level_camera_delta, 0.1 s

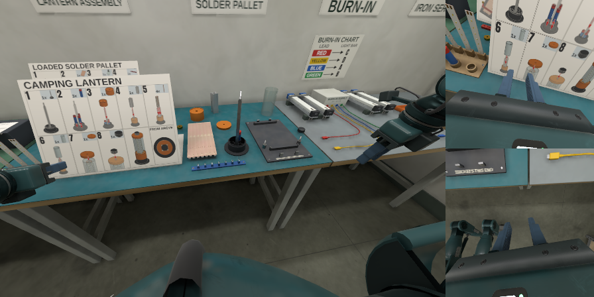R 397 277 294, -7 98 16, 94 1 34, 36. L -461 298 276, -21 50 84, 97 0 24, 27. Base. Camera 1168, 0 64 77, 100 0 0

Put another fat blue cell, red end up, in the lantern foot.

R500500500 L438500482500491500500 B500500500
